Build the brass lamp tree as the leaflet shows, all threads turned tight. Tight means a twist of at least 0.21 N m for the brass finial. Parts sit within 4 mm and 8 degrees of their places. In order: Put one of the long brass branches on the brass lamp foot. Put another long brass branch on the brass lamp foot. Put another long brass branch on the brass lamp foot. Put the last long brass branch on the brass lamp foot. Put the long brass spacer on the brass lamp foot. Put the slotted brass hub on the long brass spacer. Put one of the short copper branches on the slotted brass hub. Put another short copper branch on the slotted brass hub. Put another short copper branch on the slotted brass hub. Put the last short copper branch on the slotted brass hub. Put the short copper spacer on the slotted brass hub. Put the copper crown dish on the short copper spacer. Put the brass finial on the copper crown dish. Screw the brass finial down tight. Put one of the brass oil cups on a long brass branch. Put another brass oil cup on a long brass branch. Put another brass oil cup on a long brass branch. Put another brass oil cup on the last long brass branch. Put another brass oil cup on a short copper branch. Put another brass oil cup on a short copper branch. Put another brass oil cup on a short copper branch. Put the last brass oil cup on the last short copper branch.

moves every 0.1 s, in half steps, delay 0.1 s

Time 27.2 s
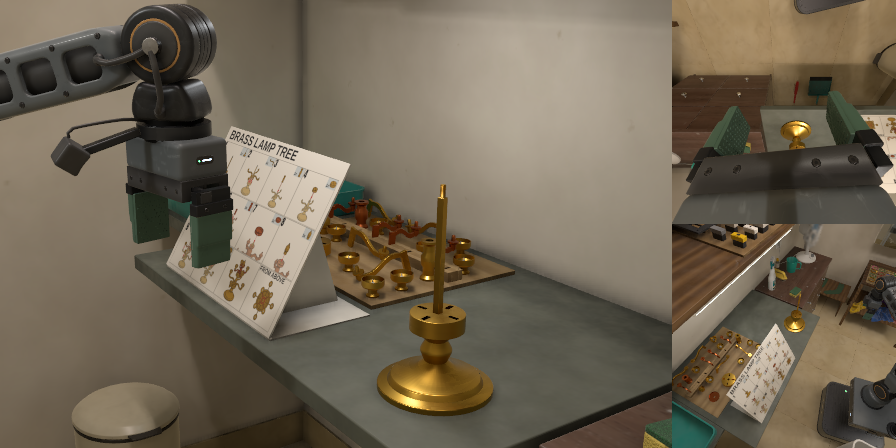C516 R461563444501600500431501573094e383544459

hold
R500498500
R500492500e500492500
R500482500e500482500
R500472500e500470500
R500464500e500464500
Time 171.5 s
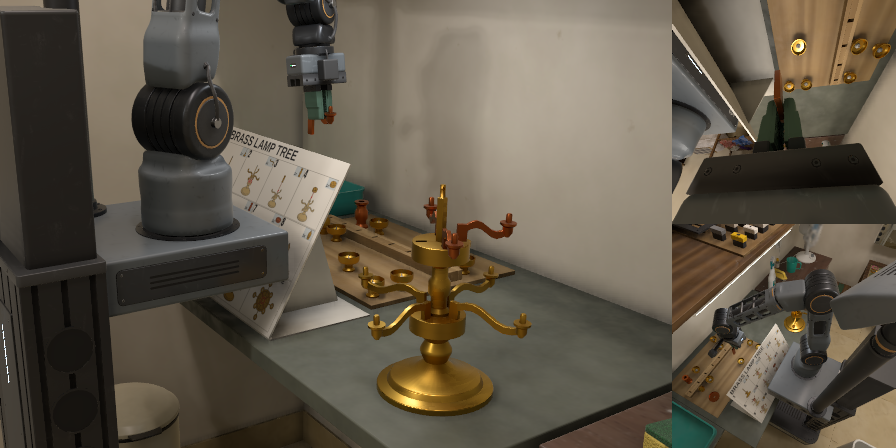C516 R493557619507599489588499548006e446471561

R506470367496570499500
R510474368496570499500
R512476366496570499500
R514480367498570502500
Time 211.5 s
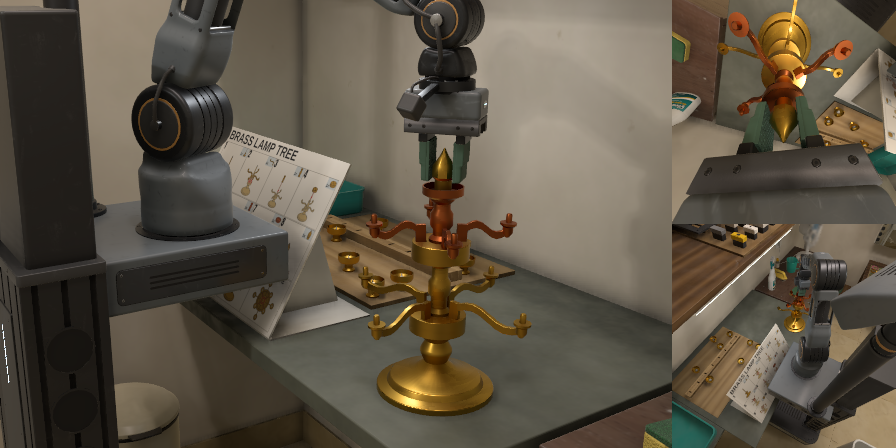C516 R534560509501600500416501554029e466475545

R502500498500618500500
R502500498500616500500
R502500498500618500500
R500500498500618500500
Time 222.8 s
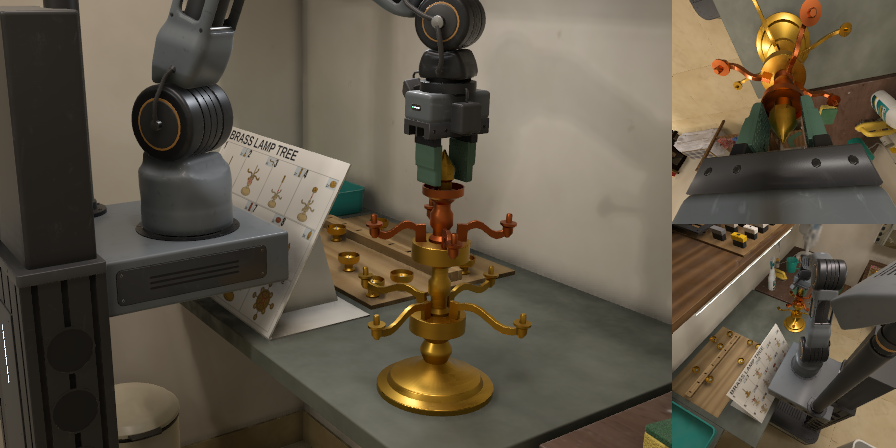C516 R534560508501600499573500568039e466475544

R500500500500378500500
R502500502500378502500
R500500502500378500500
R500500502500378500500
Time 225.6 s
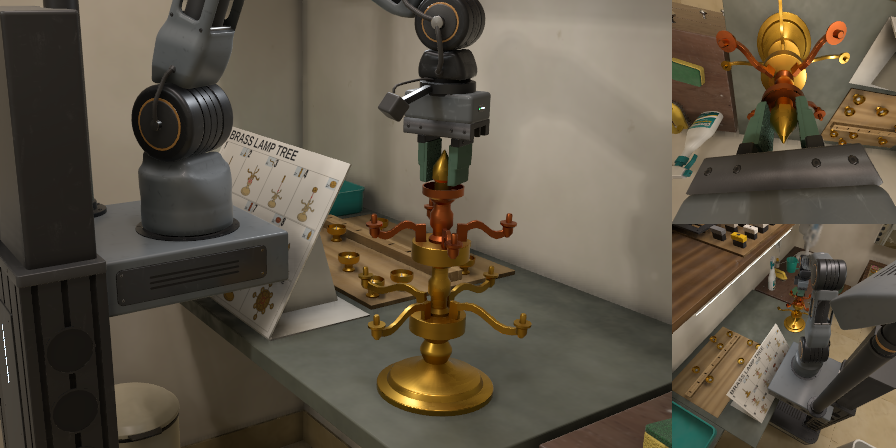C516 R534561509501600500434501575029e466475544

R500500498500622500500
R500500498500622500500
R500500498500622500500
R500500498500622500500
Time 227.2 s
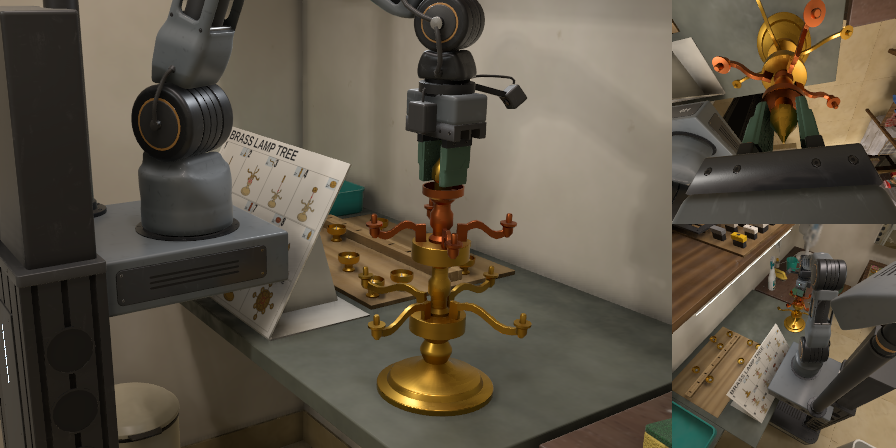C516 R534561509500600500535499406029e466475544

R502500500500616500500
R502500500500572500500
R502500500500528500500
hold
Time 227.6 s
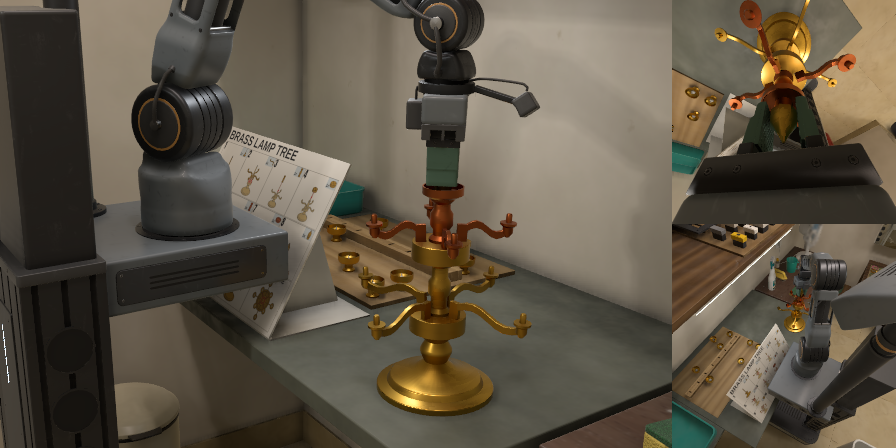C516 R534561509501600500481500402029e466475544

hold
R500500500500500500510
hold
hold
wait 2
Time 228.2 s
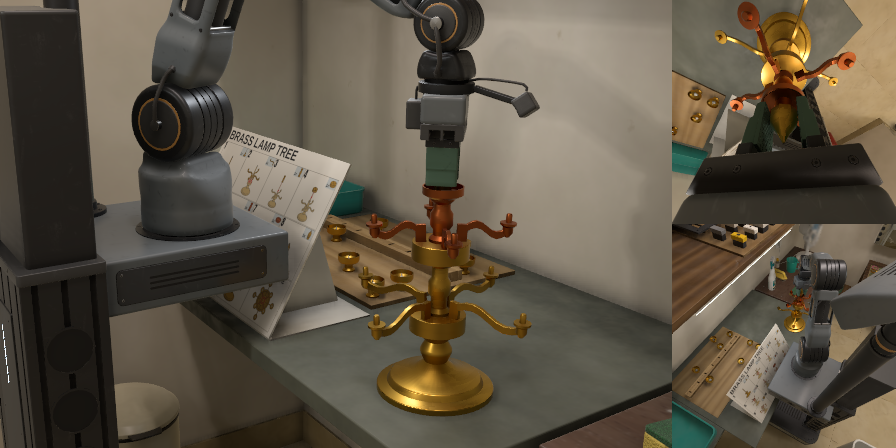C516 R534561509501600500480500402039e466475544

hold
R500500500500492500500
R500500498500452500500
R500500498500406500500
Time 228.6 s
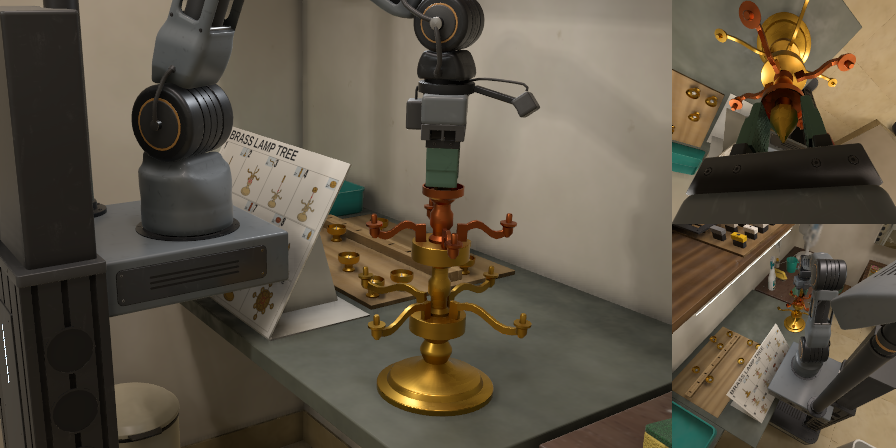C516 R534561509501600500493500400039e466475544

R500500498500382500500
R500500500500380500500
R502500500500378500500
R502500500500378500500
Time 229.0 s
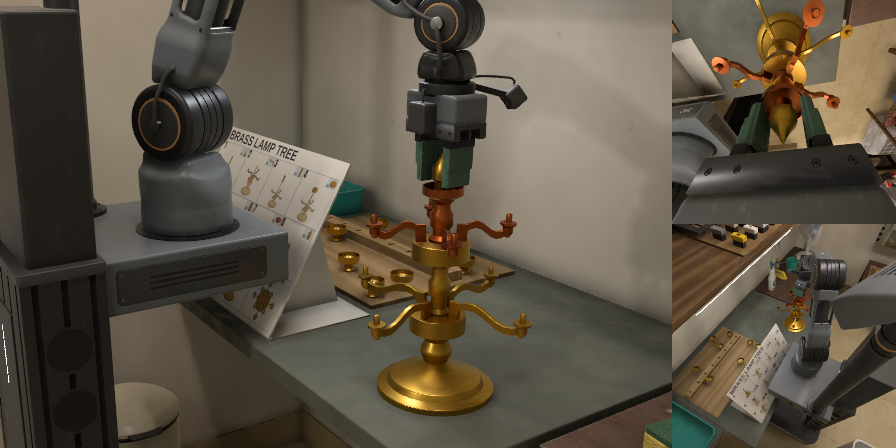C516 R534561508500600499562499422039e466475544

R502500500500378500500
R500500500500378500500
R500500500500378500500
R502500498500378500500
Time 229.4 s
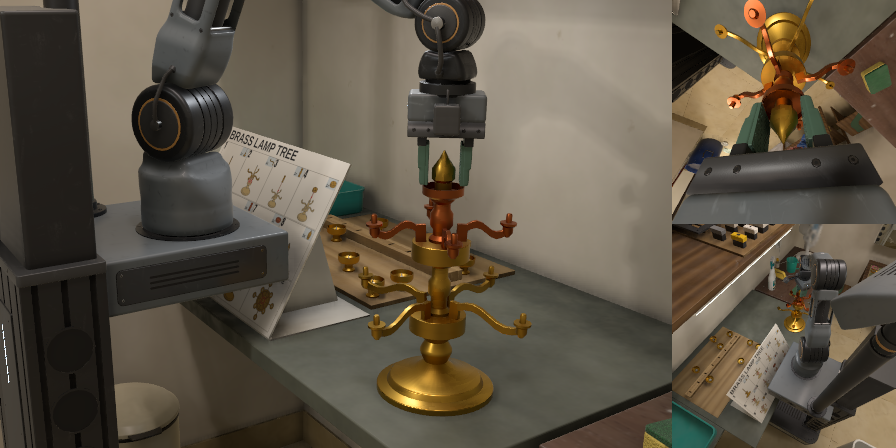C516 R534561508501600499600499510039e466475544

R502500500500378500500
R502500500500378500500
R500500502500378500500
R500500500500378500500
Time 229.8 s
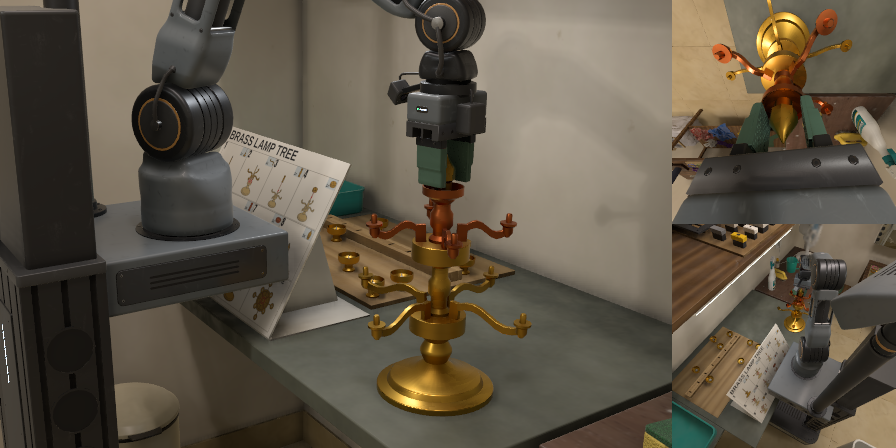C516 R534561508501600499565500576039e466475544

R500500502500378500500
R500500502500378500500
R500500502500378500500
R500500500500378500500
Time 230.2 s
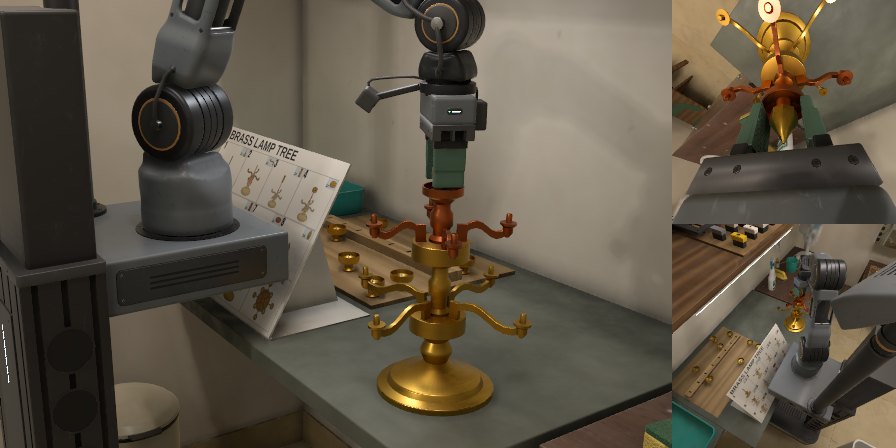C516 R534561509501600500472501596039e466475544

R500500500500378500500
R500500502498378500500
R500500502498378500500
R498498500500378500500
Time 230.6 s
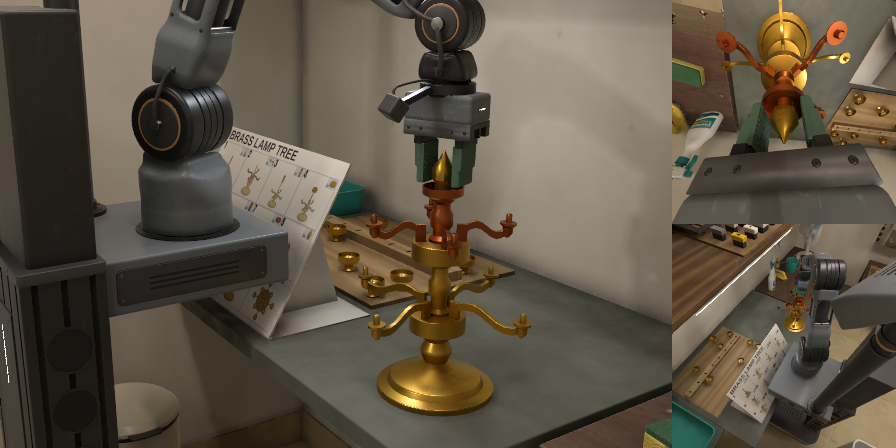C516 R534561509501600499413501550039e466475544

R498498500500378500500
R498500500500378500500
R498500500500378500500
R500500500500386500461
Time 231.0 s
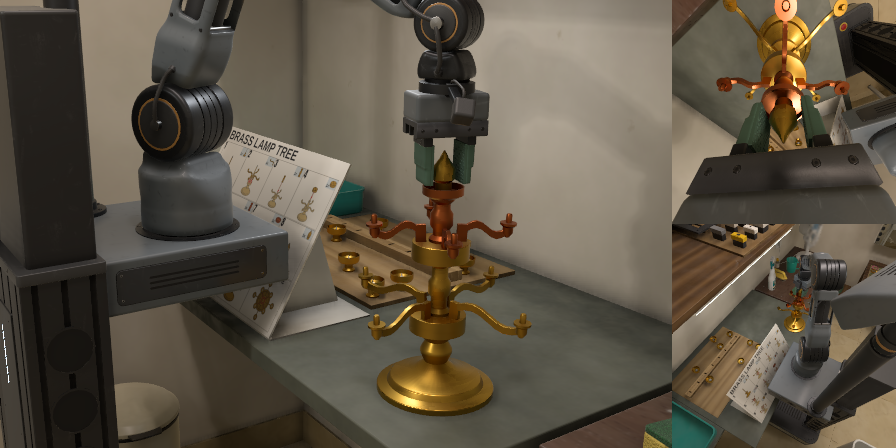C516 R534561509501600500406501465039e466475545

R500500500500426500500
hold
R500500500500496500500
hold
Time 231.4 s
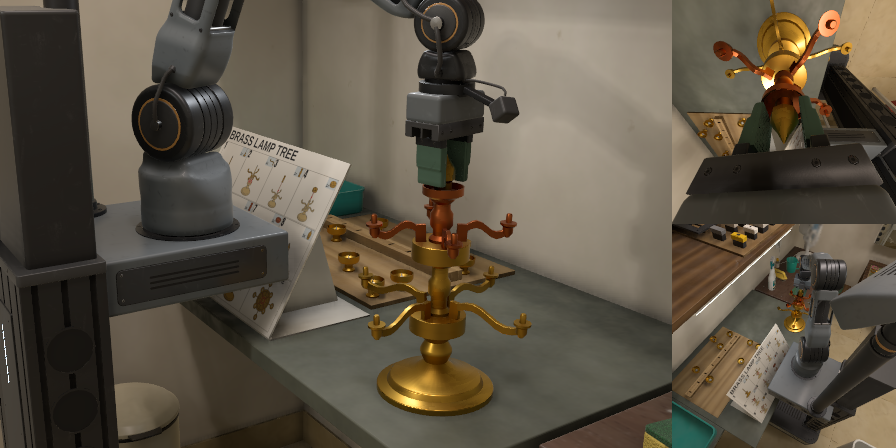C516 R534561509501600500430500429031e466475544

hold
R500500500500508500500
R500500500500548500500
R502500500500594500500
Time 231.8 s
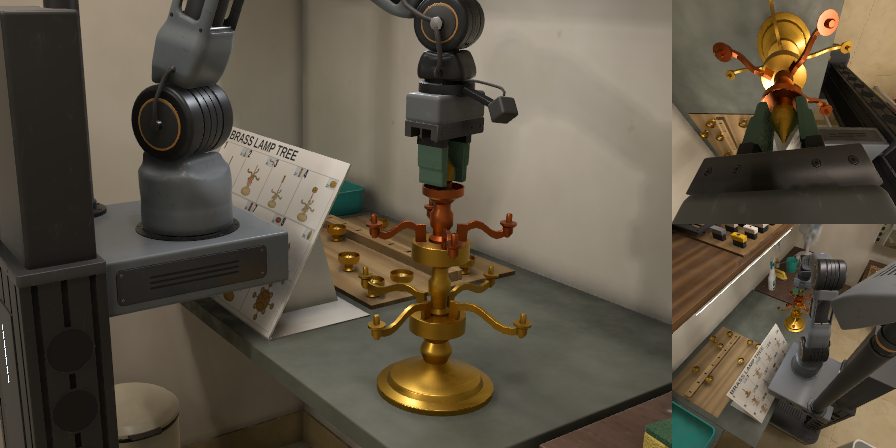C516 R534561509501600500421500438029e466475544

R502500500500618500500
R502500500500622500500
R502500500500622500500
R502500498500622500500
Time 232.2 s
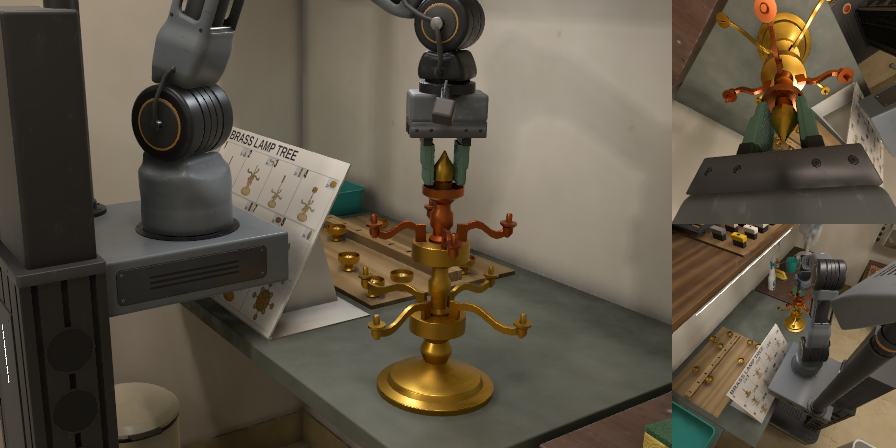C516 R534561509501600500400501509029e466475544

R502500498500622500500
R502500498500622500500
R500500498500622500500
R500500498500622500500
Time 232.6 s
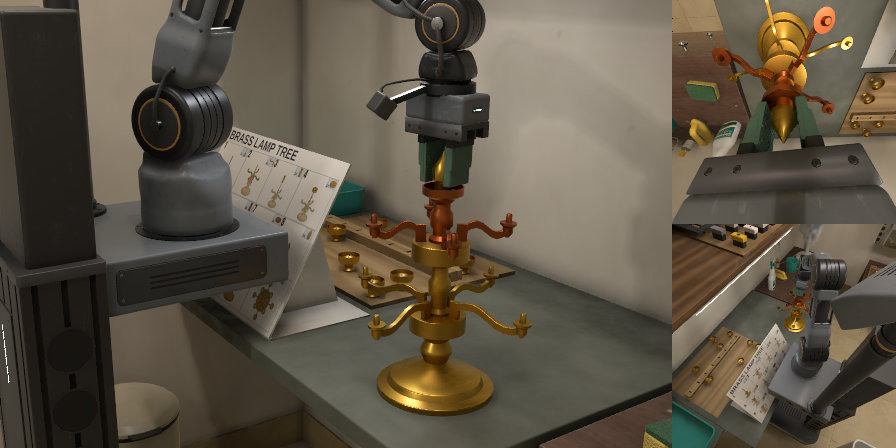C516 R534561509501600500452501588029e466475544

R500500498500622500500
R500500498500622500500
R500500498500622500500
R500500498500622500500
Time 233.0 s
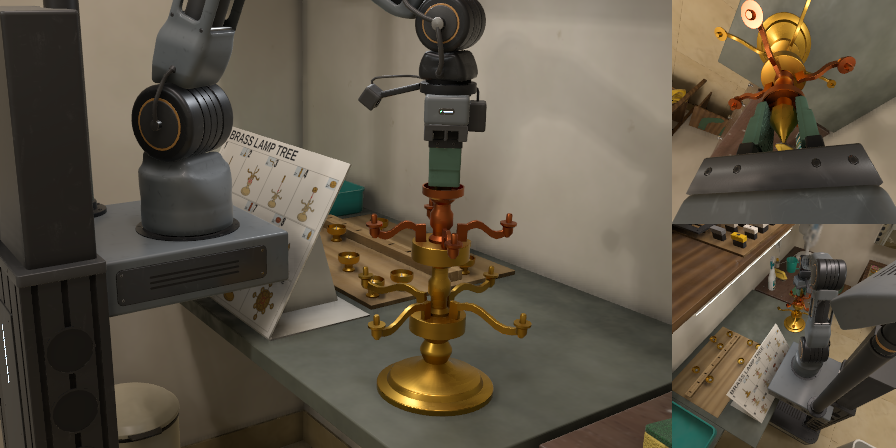C516 R534561509501600499537500593029e466475544

R500500498500622500500
R500500500500622500500
R500500500500622500500
R500500500500622500500
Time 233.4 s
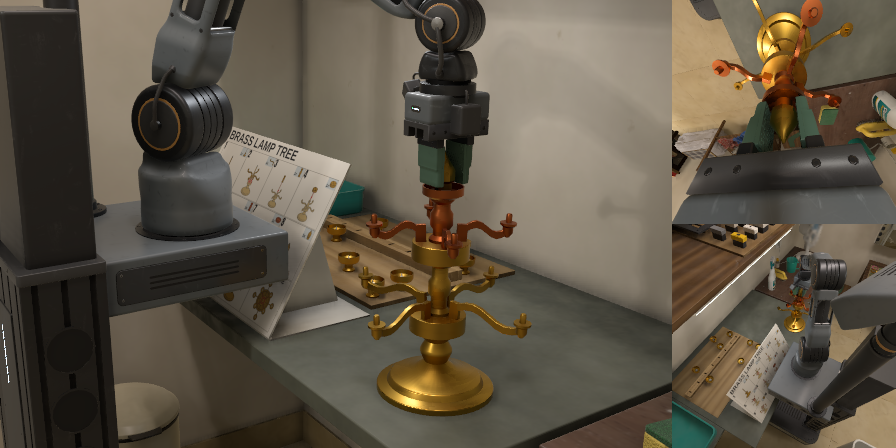C516 R534561508501600499595500532029e466475544

R500500500500624500500
R500500500500622500500
R500500500500622500500
R500500500500622500500
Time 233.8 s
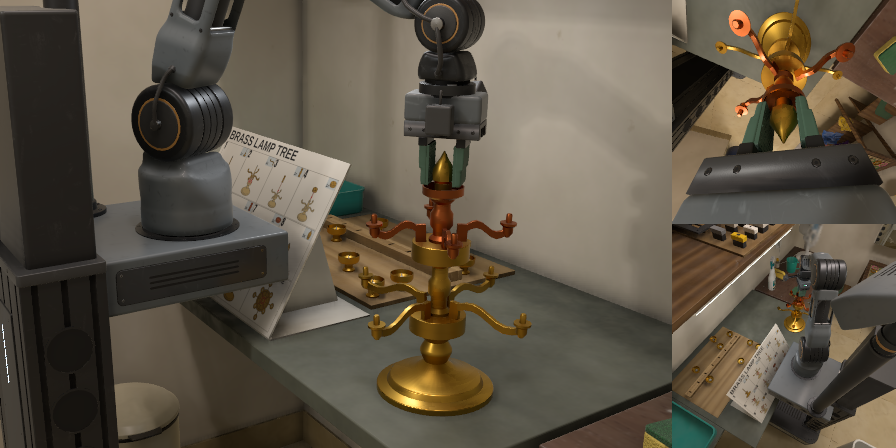C516 R534561508501600499584499446029e466475544

R500500500500622500500
R500500500500622500500
R500500500500622500500
R500500500500614500500
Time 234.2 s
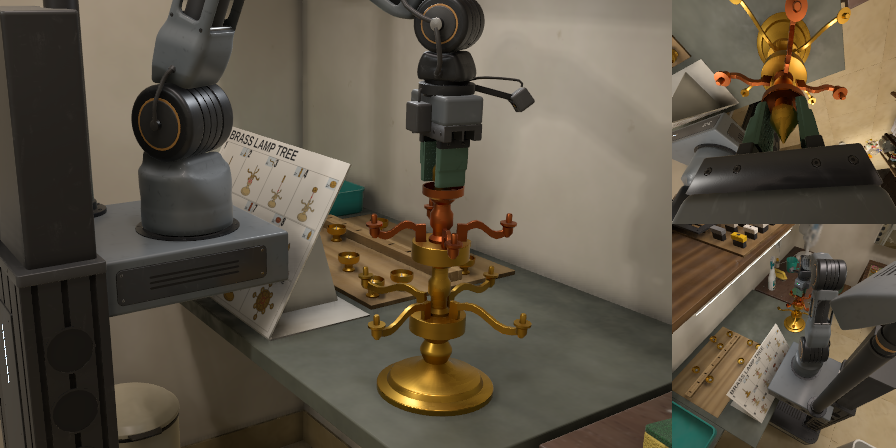C516 R534561509500600500513499401029e466475544

R500500500500574500500
R500500500500530500500
hold
hold
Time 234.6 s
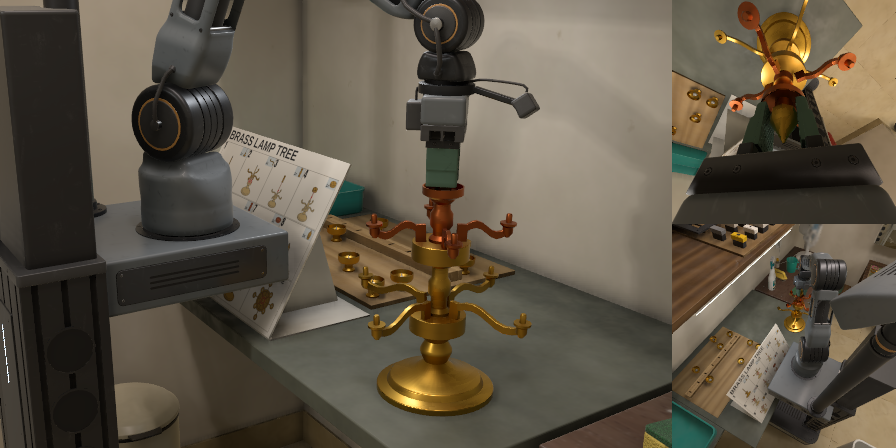C516 R534561509500600500480500402029e466475544

R500500500500500500510
hold
hold
hold
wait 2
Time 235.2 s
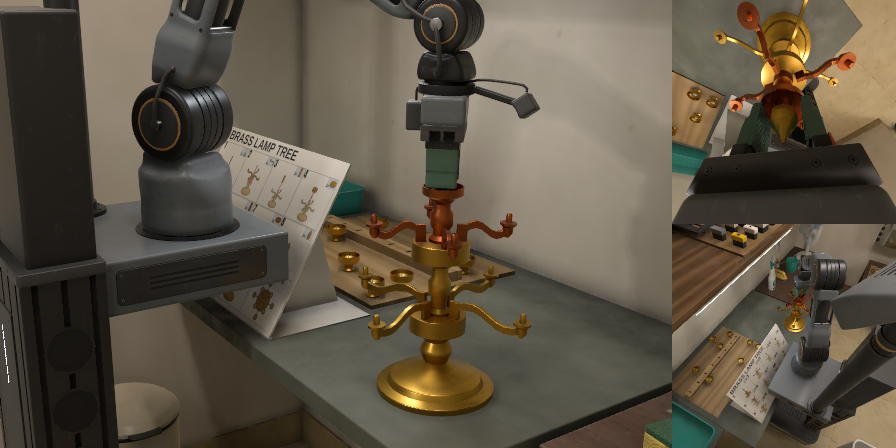C516 R534561509500600500480500402039e466475544

R500500500500492500500
R500500500500454500500
R500500498500412500500
R500500498500388500500
